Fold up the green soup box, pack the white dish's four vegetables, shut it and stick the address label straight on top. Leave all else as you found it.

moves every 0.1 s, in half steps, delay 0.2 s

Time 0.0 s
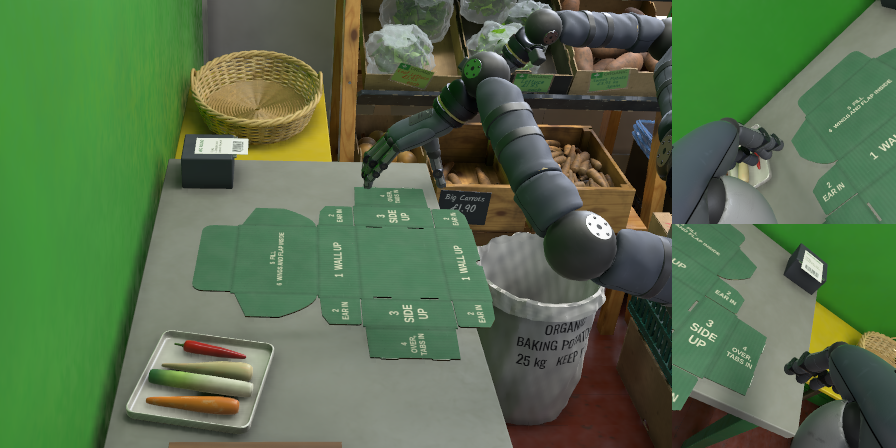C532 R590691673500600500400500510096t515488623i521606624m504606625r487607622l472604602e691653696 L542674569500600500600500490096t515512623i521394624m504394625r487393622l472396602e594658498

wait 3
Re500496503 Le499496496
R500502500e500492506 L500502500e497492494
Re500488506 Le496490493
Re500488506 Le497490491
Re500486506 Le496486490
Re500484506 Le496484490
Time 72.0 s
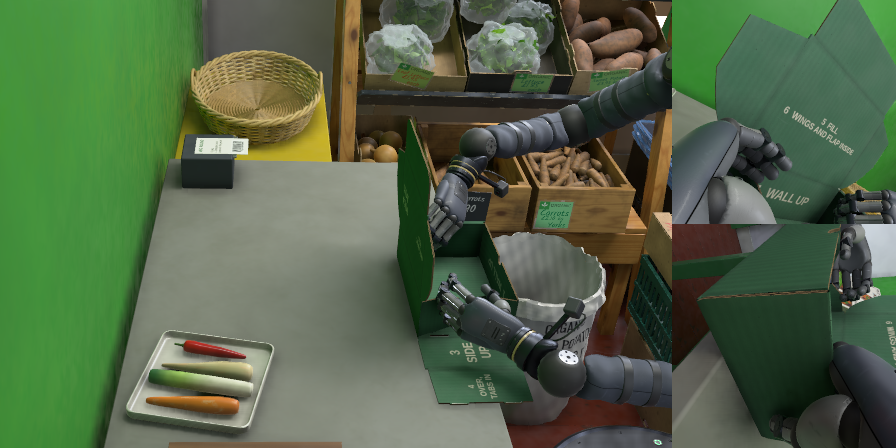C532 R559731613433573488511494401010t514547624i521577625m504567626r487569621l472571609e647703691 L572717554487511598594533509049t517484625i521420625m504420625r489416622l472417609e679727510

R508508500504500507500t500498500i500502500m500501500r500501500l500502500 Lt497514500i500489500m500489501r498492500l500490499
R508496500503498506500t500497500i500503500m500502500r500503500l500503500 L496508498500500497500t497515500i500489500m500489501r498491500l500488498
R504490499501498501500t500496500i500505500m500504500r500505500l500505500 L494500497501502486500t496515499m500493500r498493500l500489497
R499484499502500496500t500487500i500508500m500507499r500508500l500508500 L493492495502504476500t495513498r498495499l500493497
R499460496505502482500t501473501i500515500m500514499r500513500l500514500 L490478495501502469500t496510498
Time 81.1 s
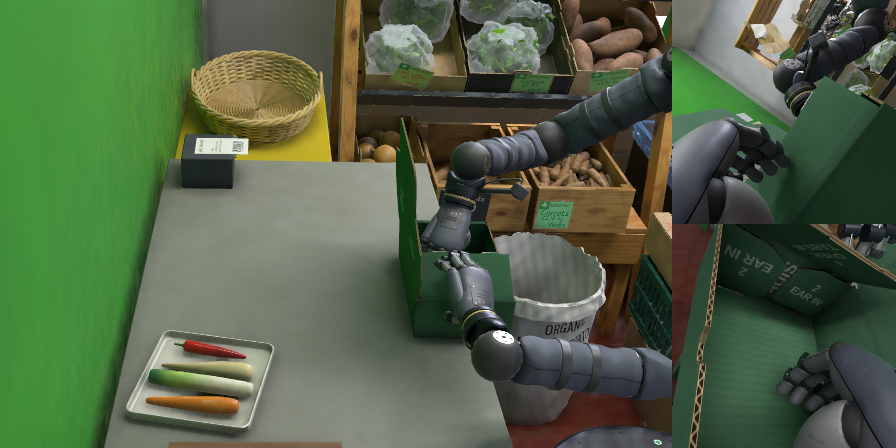C532 R569735586500600502456501410052t515513625i521581625m504580625r487581622l473583609e627703667 L564716550464567565477561424062t515491625i521415625m504414625r488414622l472412609e648711499

L497508511483496511500
Rm500502501
Ri500501501
hold
Ri501501501 L497512503490494498500t500496500i500505500m500505500r500505500l500505500
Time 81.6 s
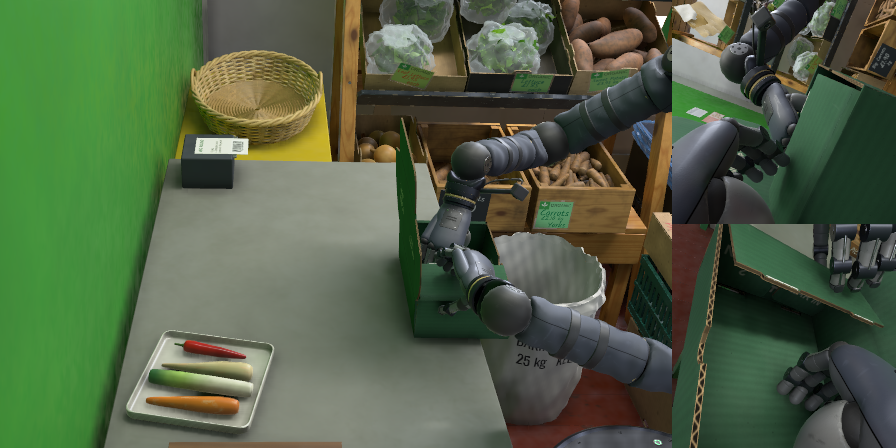C532 R569735587500600502456501410052t515513625i521581625m504580625r487581622l473583609e627703667 L563717553456573553475546415063t515492625i521414625m504414625r488414622l472412609e649711497

L495536510459476497500
L495548513439464496500t500496500m500505500r500505500
L497536506456474500500t500496500i500505500m500505500r500505500l500504500
Ri501500500 L496522496482488501500t500496500i500499500m500505500r500505500l500504500
L496520493492494500500t500496500m500505500r500505500l500504500
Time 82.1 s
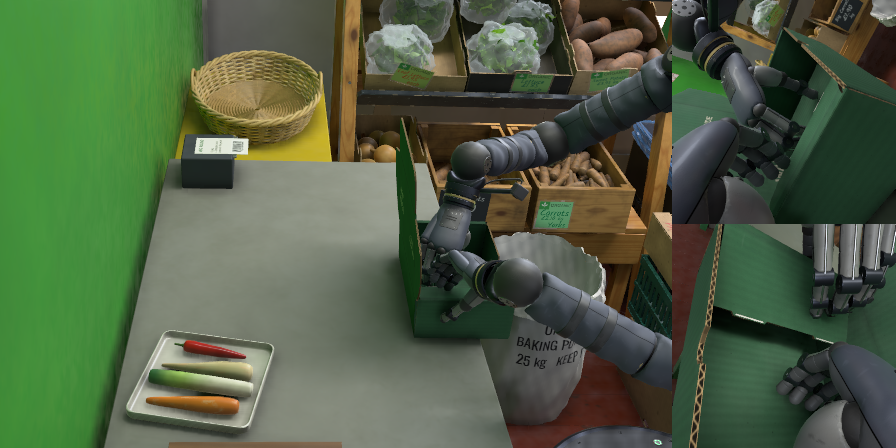C532 R569735587500600501456501410053t515513625i521581626m504581625r487581622l473583609e627703667 L563724553450585519492517402053t515487625i521417625m504420625r488420622l472418609e651711494

L496518493492494500500t500496500m500505500r500505500l500504500
Rm499502501 L496516493490496498500t500496500m499500500r500506500l500504500
L496512493492496497500t499496500m500499500r500506500l500504500
L496512493493496498500t499496500m500499500r500506500l500504500
L496512493494496500500t500496500r500506500l500504500
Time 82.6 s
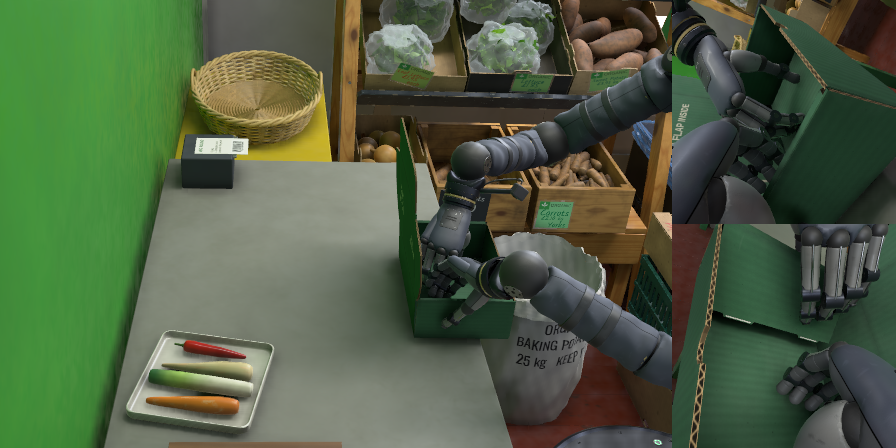C532 R569735587500600501456501410052t515513625i521581625m504580625r487581622l473583609e627703667 L563727552450586510497510400047t515481625i521416625m504423625r488429622l472425609e651711493

Ri501499501 L496512493494496500500t500495500r500506500l500505500
L496510493496498498500t500495500r500501499l500505500
L496510490t500495500l500505500
L495510488499500499500t500495500l500505500
Ri501498500 L495510488t500495500r500501500l501506500
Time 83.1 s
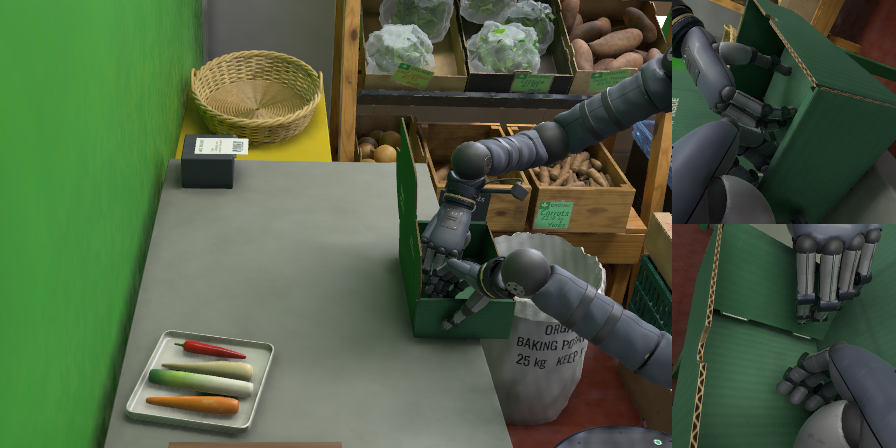C532 R569735587500600501456501410053t515513625i521581626m504581625r487581622l473583609e627703667 L563729550449586505500506400040t515474625i521416625m504422625r488431622l472433609e652711493

L496508490t500495500r500501500l501506500
Lt500496500r500501500l500506500
L496506493t500496500r500501500l500506500
L495506494504498499500t500496500l500500499
L496504493510498499500t500496500
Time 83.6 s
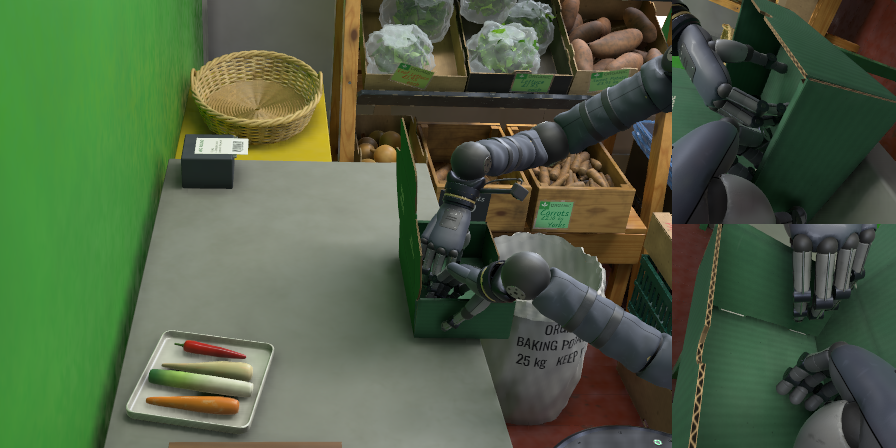C532 R569735587500600501456501410052t515513625i521581625m504581625r487581622l473583609e627703667 L563729549449586505499506400033t515467625i521416625m504422626r487429622l472439610e652711492

L496504493510500499500t500499499i500501500r500498500l500497500
L496504493513500499500t501487495i500508500m500505499r500496499l500486500
Ri501498500 L495502494513500499500t503475489i500515499m500509498r500498499
L496502496513500499500t504469485i500519498m500512497r500500499l501489499
L497498500511500500500t504473487m500511497r501503500
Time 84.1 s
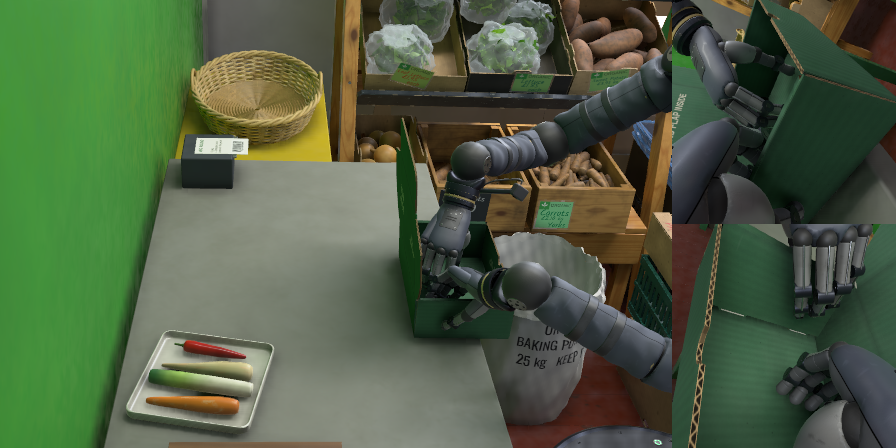C532 R569735586500600501456501410052t515513625i521580625m504580625r487581622l473583609e627703667 L563730548450585513500515401020t516459622i521424625m504425625r487426621l472425609e654712492

Rm499504501 L497496503510500502500t504474487i500514497m501511497r501504500l500502500
L498496504508500500500m501512497l500502500
Lr500504499l500502500
Rm499504501 Lr500504499l500502500
L498496504503500500500
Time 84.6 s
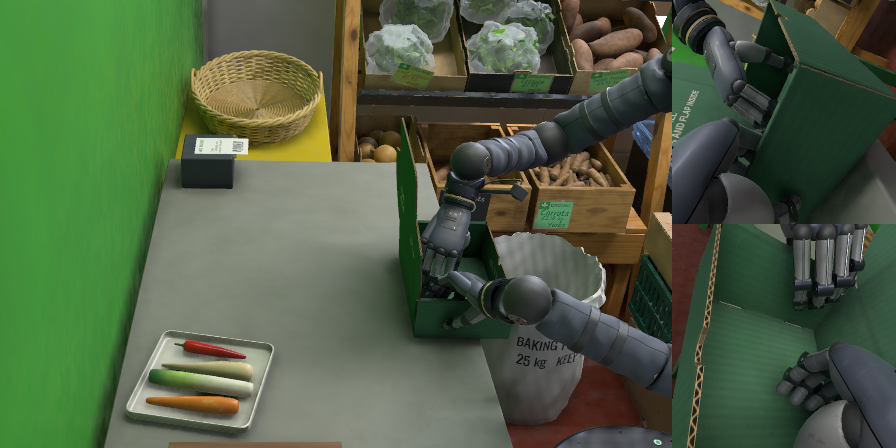C532 R569735586500600501456501410052t515513625i521580625m504580625r487581622l473583609e627703667 L563730547450584518500521402017t515458622i521426625m505427625r488428621l473426609e656713492

Rm499505501 Ll500502500
hold
Ri500499501 L498496504500500500500t503478490i499510498m500507498
Rm500504502 L498498504490498501500t502485494i499506499m500506498r500502500l500499500
L498498504480496499500t502489496i499504499m500504498
L498500504476494498500t502492498i500502500m500504499r500501500
L499504501476492498500t501494498i500501500
